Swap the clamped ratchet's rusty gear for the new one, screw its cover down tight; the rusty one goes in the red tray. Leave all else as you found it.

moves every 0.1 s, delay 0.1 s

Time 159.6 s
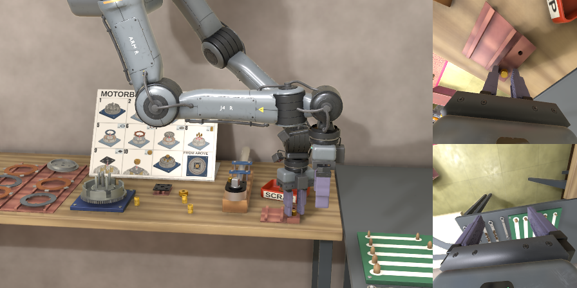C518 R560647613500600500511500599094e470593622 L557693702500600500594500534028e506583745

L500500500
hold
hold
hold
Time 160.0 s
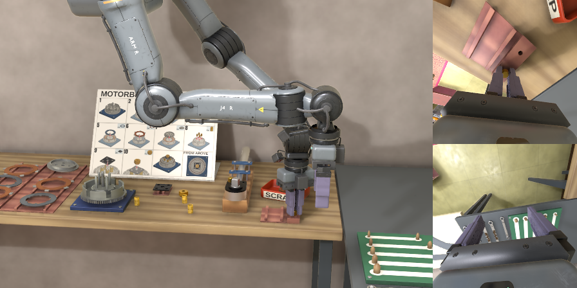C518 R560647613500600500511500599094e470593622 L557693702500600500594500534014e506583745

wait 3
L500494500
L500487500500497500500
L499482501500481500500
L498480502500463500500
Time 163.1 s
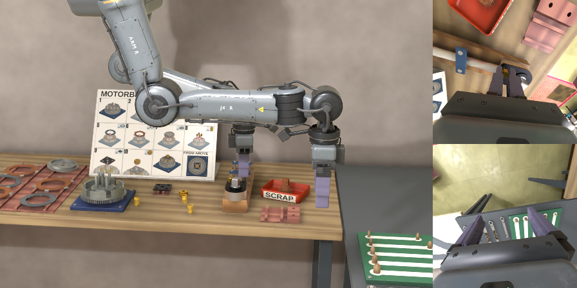C518 R560647613500600500511500599094e470593622 L522676732500600500502500400014e439594736

hold
hold
L500502500
L500505500
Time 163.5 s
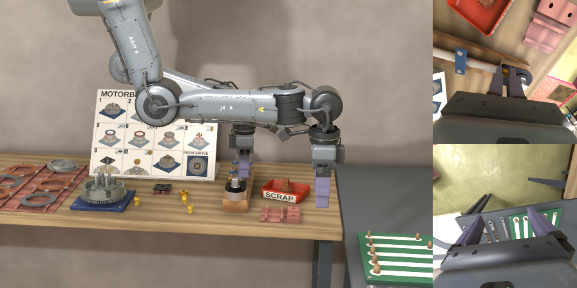C518 R560647613500600500511500599094e470593622 L522676732500600500502500400014e440594735

L500505500
L500504500
L501504500
L500504500e500500502
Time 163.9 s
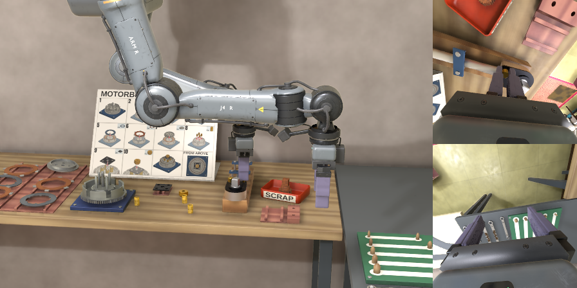C518 R560647613500600500511500599094e470593622 L522679732500600500502500400014e440594733

L500502500
hold
hold
L501501500500523500500
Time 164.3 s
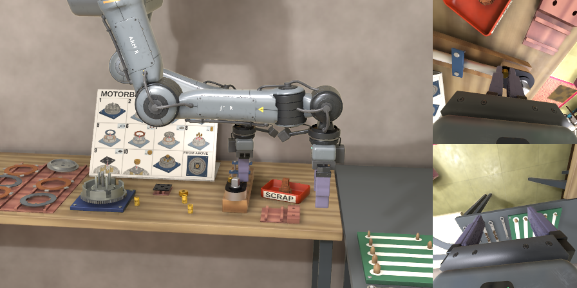C518 R560647613500600500511500599094e470593622 L522679732500600500502500400014e440594734

L501501500500547500500
L501501500500554500500
L501501500500554500500e497501527
L501501500500555500500
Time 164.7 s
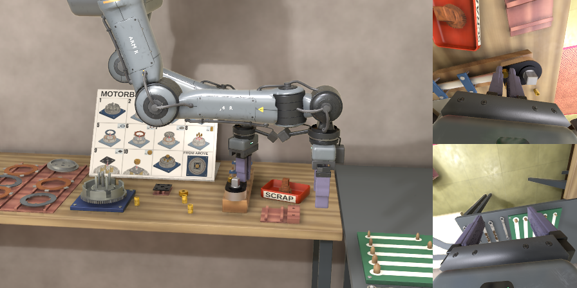C518 R560647613500600500511500599094e470593622 L522679732500600500441500420014e439595741

L501501500500555500500
L501501500500555499500
L501501500500555500500
L501501500500555500500
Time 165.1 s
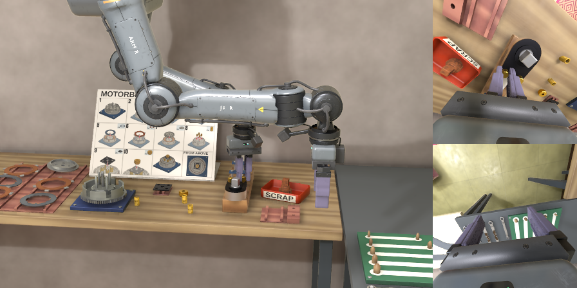C518 R560647613500600500511500599094e470593622 L522679732500600500400500501014e439595753

L501501500500555500500e510500522
L501501500500555500500
L501501500500555500500
L501501500500554500500e518498523
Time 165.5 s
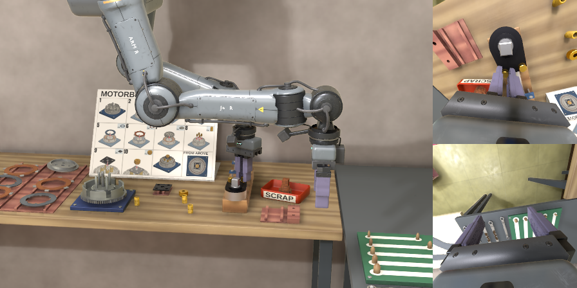C518 R560647613500600500511500599094e470593622 L522679732500600500426500568014e442595760

L501501500500554500500
L501501500500555499500
L501501500500555499500
L501501500500555500500
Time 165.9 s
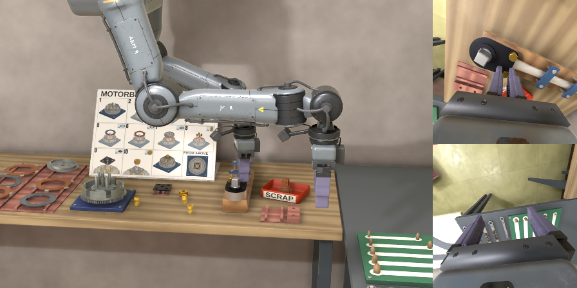C518 R560647613500600500511500599094e470593622 L522679732500600500500500600014e450594770

L501501500500555500500
L501501500500555500500
L501501500500555500500
L501501500500554500500
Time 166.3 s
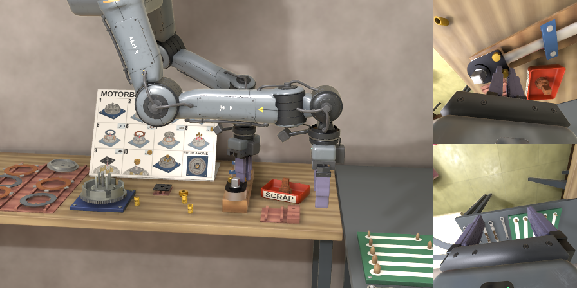C518 R560647613500600500511500599094e470593622 L522679732500600500581500558014e466589783

L501501500500554500500
L501501500500555500500
L501501500500555500500
L501501500500554500500
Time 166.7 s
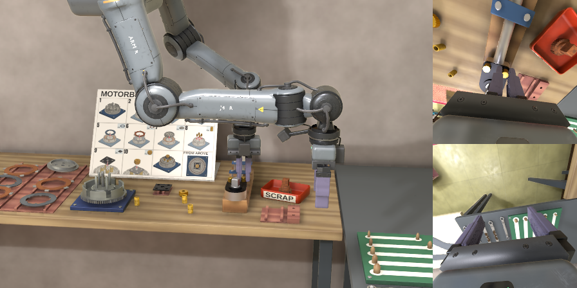C518 R560647613500600500511500599094e470593622 L522679732500600500598500479014e478583790

L501501500500555500500
L501501500500555500500
L501501500500554500500
L501501500500554500500
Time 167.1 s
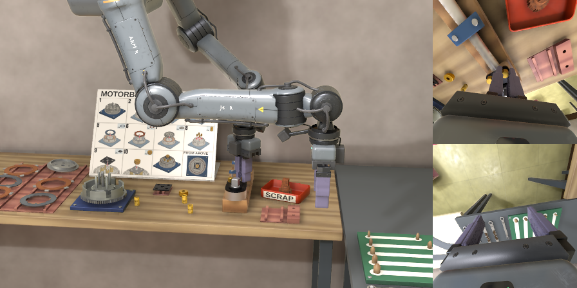C518 R560647613500600500511500599094e470593622 L522679732500600500559500419014e486579792

L501501500500555500500
L501501500500555500500
L501501500500555500500
L501501500500555500500
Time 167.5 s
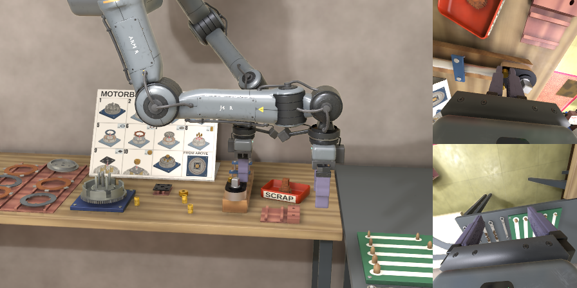C518 R560647613500600500511500599094e470593622 L522679732500600500470500405014e497572794

L501501500500554500500
L501501500500554500500
L501501500500555500500
L501501500500555500500
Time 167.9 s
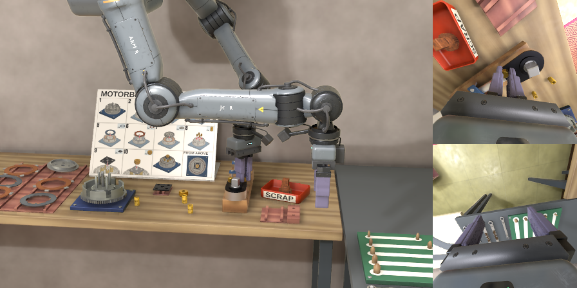C518 R560647613500600500511500599094e470593622 L522679732500600500409500458014e504567793

L501501500500555500500
L500501500500555500500
L500501500500552500500
L500501500500542500500
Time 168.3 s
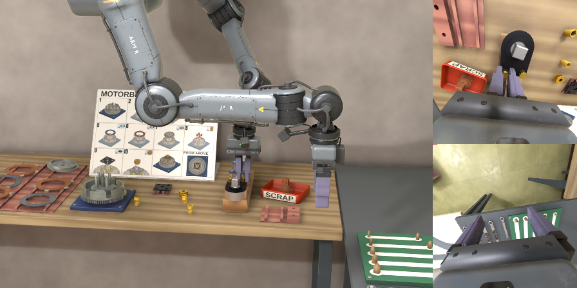C518 R560647613500600500511500599094e470593622 L522679732500600500408500539014e511563791

L500501500500531500500
L500501499500526500500e518488490
L500501498500525500500e532477478
L500501499500517500500e528479479
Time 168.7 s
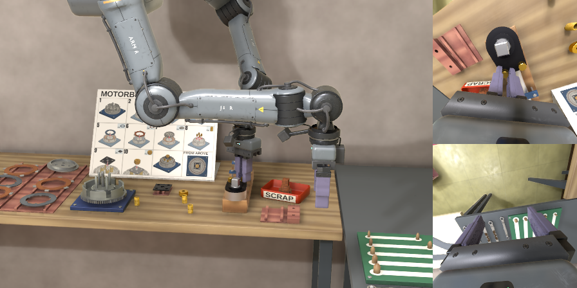C518 R560647613500600500511500599094e470593622 L522679732500600500430500571014e516559789

L500501500500507500500
hold
hold
L500501500500499500510
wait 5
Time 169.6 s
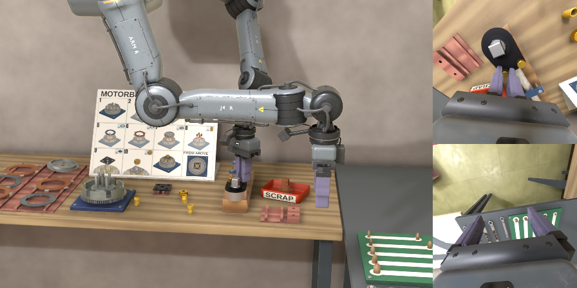C518 R560647613500600500511500599094e470593622 L522679732500600500438500579014e523554783

hold
hold
L500500499500499500500
L500500499500482500500
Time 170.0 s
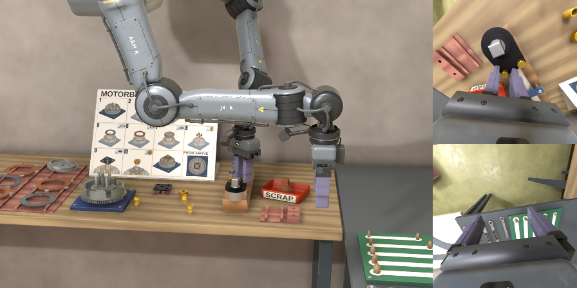C518 R560647613500600500511500599094e470593622 L522680732500600500438500578024e523554783

L500500500500459500500
L499500501500447500500
L500500500500444500500
L500500500500443500500
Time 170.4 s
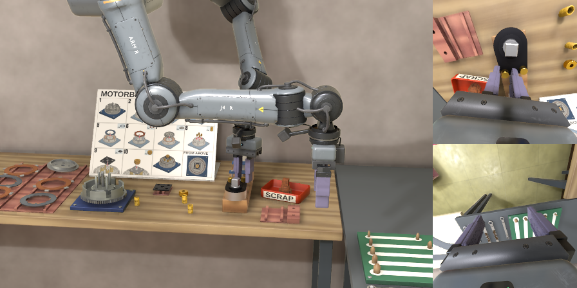C518 R560647613500600500511500599094e470593622 L522680732500600500407500537024e519557787

L500500500500443500500
L500500501500443500500
L500500500500444500500
L500500500500444500500
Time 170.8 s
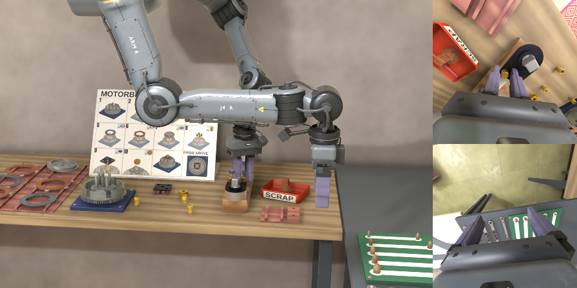C518 R560647613500600500511500599094e470593622 L522679732500600500418500442024e509564792

L500500500500443500500
L500500500500443500500
L500500499500444500500
L500500500500444500500
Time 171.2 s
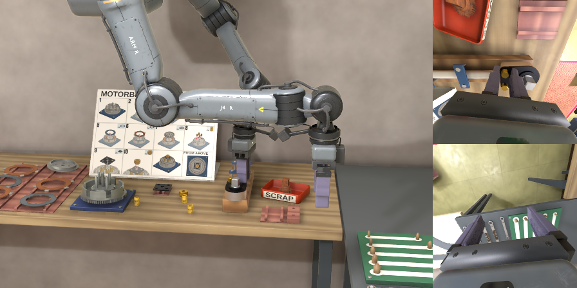C518 R560647613500600500511500599094e470593622 L522679732500600500481500402024e503568793

L501500500500443500500e486510501
L500500500500443500500
L500500499500444500500
L499501499500444500500
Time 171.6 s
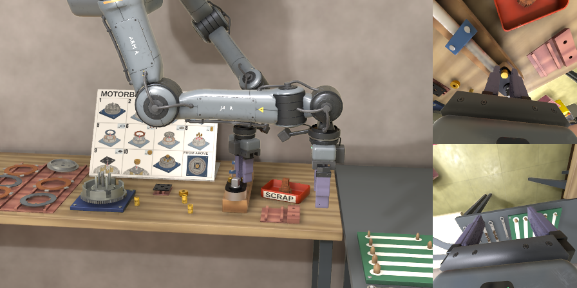C518 R560647613500600500511500599094e470594622 L522679732500600500571500430024e494574794

L500500500500443500500
L500500500500443500500
L500500500500444500500
L500500500500444501500
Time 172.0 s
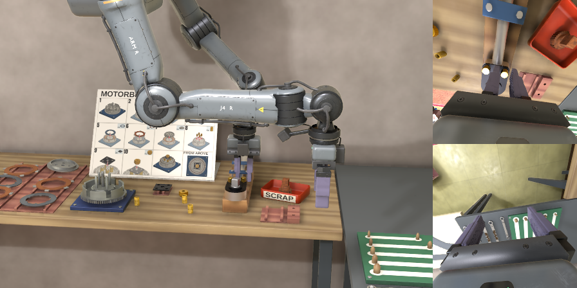C518 R560647613500600500511500599094e470594622 L522679732500600500599500510024e485579792

L500500500500443501500
L500500500500443500500
L500500500501444500500
L500500500501444500500
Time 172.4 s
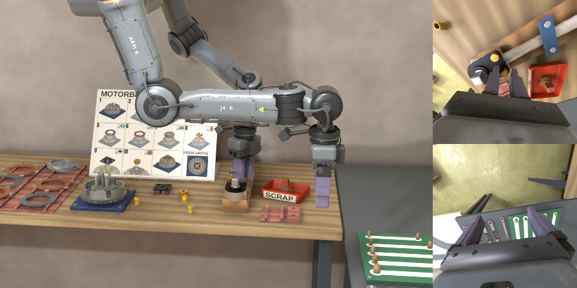C518 R560647613500600500511500599094e470594622 L522679732500600499564501577024e477584790

L500500499500444500500e474511486
L500500500500444500500
L501500500500444500500
L500501499500443499500
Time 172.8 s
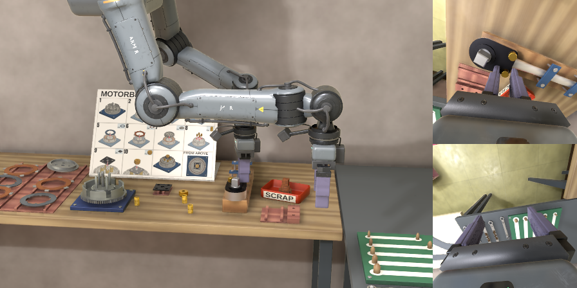C518 R560647613500600500511500599094e470593622 L522679732499600500472500596024e462591780

L499500500501443499500
L500500500501444500500e473508476
L501500500500444500500
L501499500500444499500
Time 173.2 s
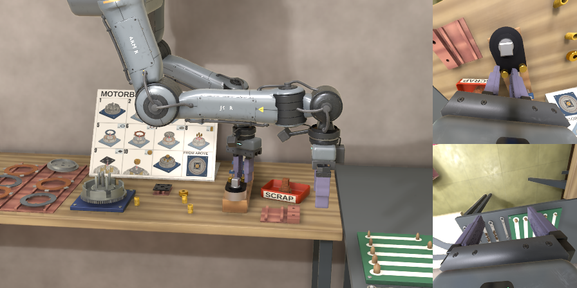C518 R560647613500600500511500599094e470593622 L522680732499600500413500549024e452594771

L499500499500445500500
L501500499500445500500
L502499500501444499500e483500473
L501499500501444499500e485499469
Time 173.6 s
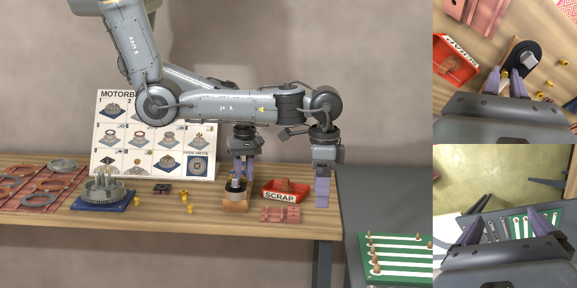C518 R560647613500600500511500599094e470593622 L522679732499600499411499455024e440595755

L500500499501444500500e492499464
L501500500501444500500e499500461
L501500499501445499500e504499461
L501500499501462499500
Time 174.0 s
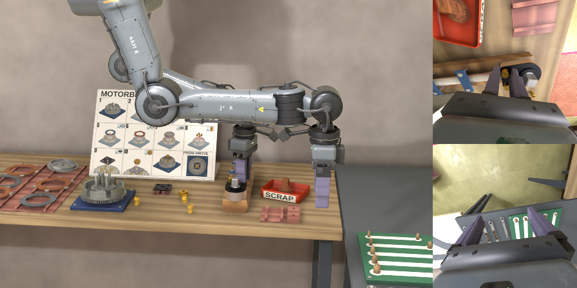C518 R560647613500600500511500599094e470593622 L522680732499600499479499402024e439595737

L502499499501486500500
L501499501501498500500
L501500501
L501500500500501500476
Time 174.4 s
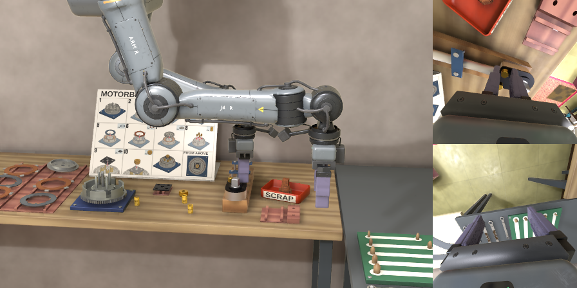C518 R560647613500600500511500599094e470593622 L522679732500600500503500400024e440594735

L501500500
hold
hold
hold
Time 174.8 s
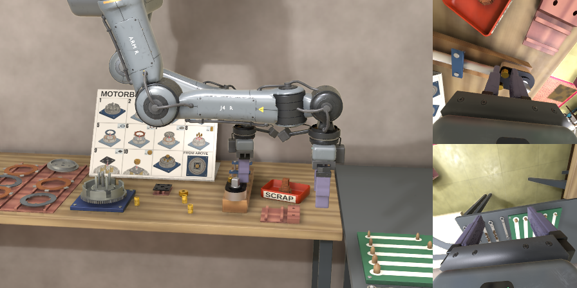C518 R560647613500600500511500599094e470593622 L522679732500600500502500400024e440594735

hold
hold
L500500500500516500500
L501500500500539500500
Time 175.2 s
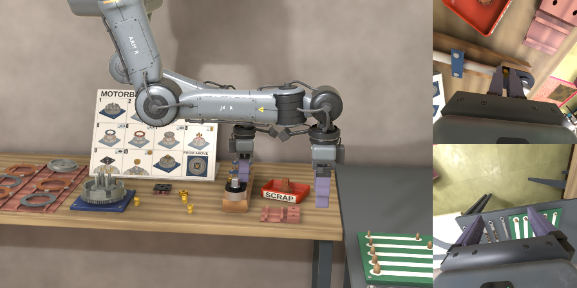C518 R560647613500600500511500599094e470593622 L522679732500600500502500400014e440594735

L501500500500551499500
L501500500500554499500
L501500500500555500500
L501500500500555500500e501500525
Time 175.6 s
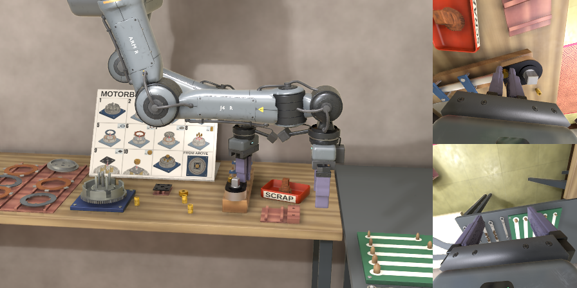C518 R560647613500600500511500599094e470593622 L522679732500600500429500429014e438595746

L501500500500554500500
L501500500500554500500
L501500500500554500500
L501500500500554500500
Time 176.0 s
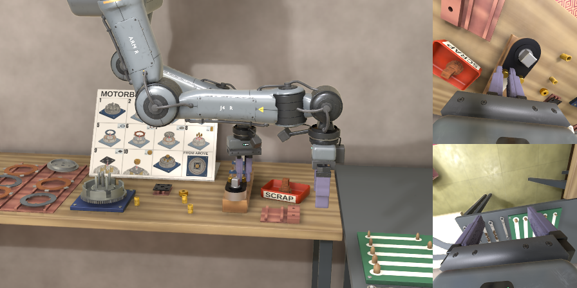C518 R560647613500600500511500599094e470593622 L522679732500600500400500495014e439595754

L501500500500555500500e513499522
L501500500500555500500
L501500500500554500500
L501500500500554500500
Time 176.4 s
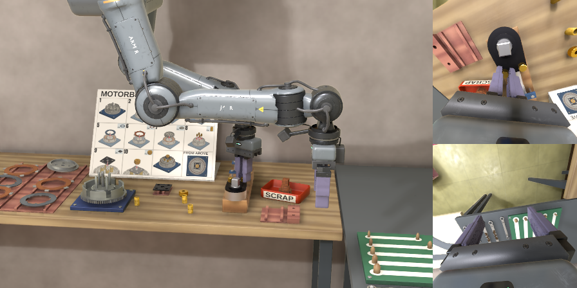C518 R560647613500600500511500599094e470593622 L522679732500600500429500571014e444595763

L501500500500554500500e525496526
L501500500500554500500
L501500500500555500500
L501500500500555500500
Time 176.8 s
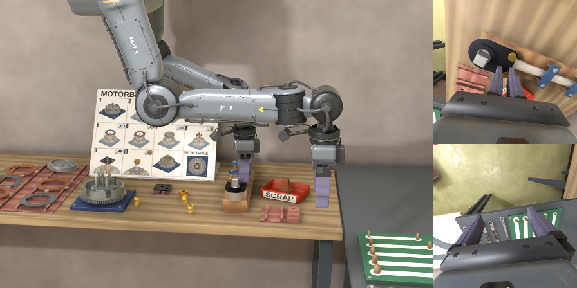C518 R560647613500600500511500599094e470593622 L522680732500600500504500600014e454593773

L501500500500554500500
L501500500500554500500
L501500500499554500500
L501500500499555500500
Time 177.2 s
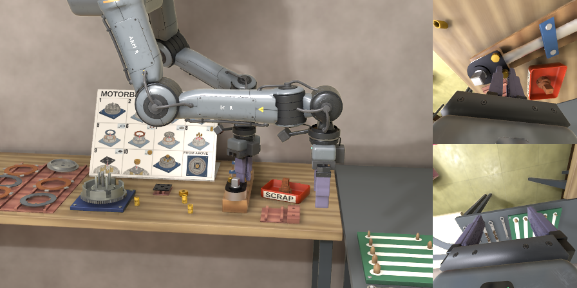C518 R560647613500600500511500599094e470593622 L522680732500600500577500564014e467588784

L501500500500555500500
L501500499500554500500
L501500499500554500500
L501500500500554500500
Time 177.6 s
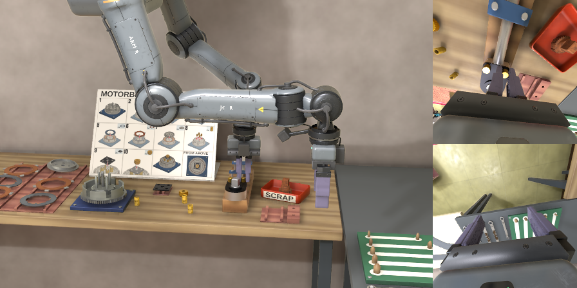C518 R560647613500600500511500599094e470593622 L522680732500600500599500485014e479583790

L501500500500554500500
L501500500500554500500
L501500500500554500500
L501500500500554500500
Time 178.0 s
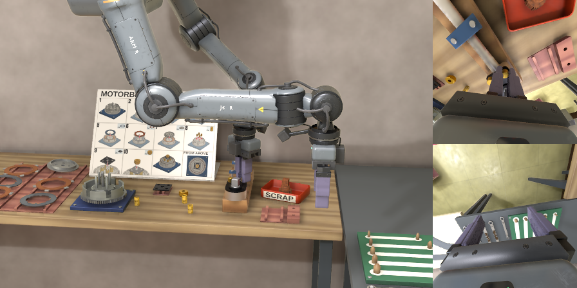C518 R560647613500600500511500599094e470593622 L522680732500600500555500417014e489577793

L501500500500554500500
L500500500500554500500
L500500500499554500500
L500500500499554500500
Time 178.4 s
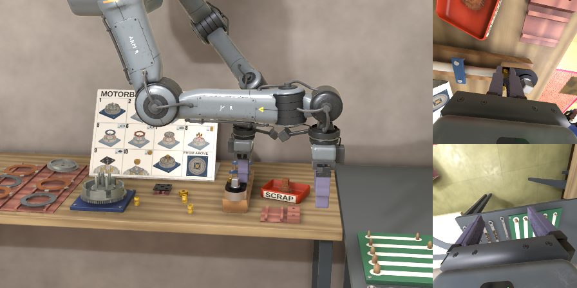C518 R560647613500600500511500599094e470593622 L522680732500600500475500403014e497572793

L500500500500554500500
L500500500500554500500
L500500500500554500500
L500500500500554500500
